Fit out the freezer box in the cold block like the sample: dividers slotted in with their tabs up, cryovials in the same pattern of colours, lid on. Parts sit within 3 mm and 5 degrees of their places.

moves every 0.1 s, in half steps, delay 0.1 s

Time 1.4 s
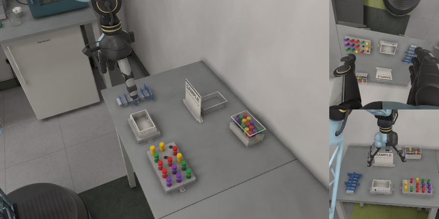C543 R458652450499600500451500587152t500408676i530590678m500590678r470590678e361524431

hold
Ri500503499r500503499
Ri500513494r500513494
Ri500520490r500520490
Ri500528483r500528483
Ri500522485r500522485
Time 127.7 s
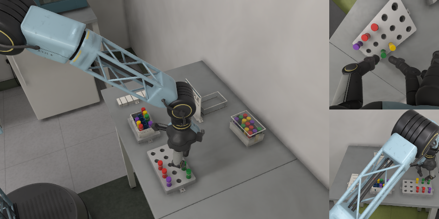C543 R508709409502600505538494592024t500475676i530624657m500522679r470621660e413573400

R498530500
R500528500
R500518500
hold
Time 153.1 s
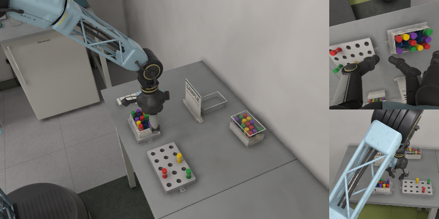C543 R484704442500600503489497599024t500475676i530624657m500522678r470625657e404557410

R560500405500532500500
R560502407502532500500
R562500407502532498500
R560502407500530498500
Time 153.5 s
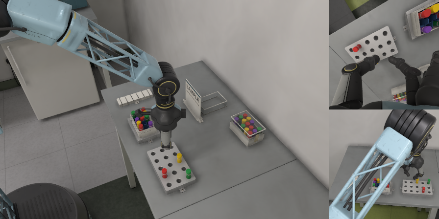C543 R497703423500600504512496599024t500475676i530624657m500522678r470625657e407564402

R559504412500530498500
R552512419500528500500
R537524441500520500500
R520532469500510498500
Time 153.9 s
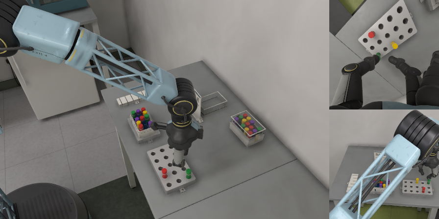C543 R509705404501600505534495594024t500475676i530624657m500522678r470625657e412573396

R507522491
hold
hold
hold
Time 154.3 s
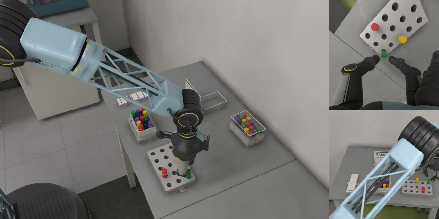C543 R511709400502600505538495592024t500475676i530624657m500522678r470625657e414577395

hold
R500500500
R500508500
R500520500
R500528502
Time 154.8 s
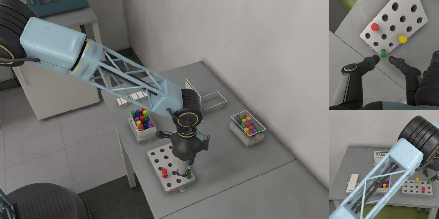C543 R511709400502600505538495593024t500475676i530624657m500522678r470625657e414577395

R500530502
R500522500
R500512500
hold
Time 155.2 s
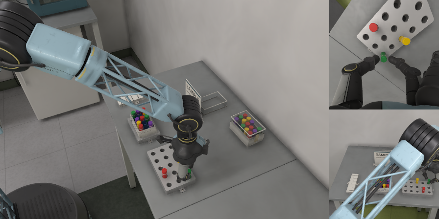C543 R511715400502600505538495593024t500475676i530624657m500522678r470625657e416580395

hold
Rt500503500m500496500
Rt500504500m500495500
Rt500504500m500495500
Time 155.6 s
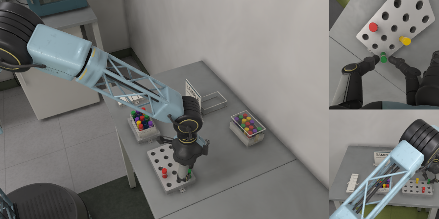C543 R512716400502600505538495593023t500476676i530624657m500522678r470625657e416581395

Rt500504500m500495500
Rt500504500m500495500
Rt500502499i500499501m500496498r500499501
Rt500504498i500495504m500492496r500494505
Rt500507497i500493506m500488494r500493506
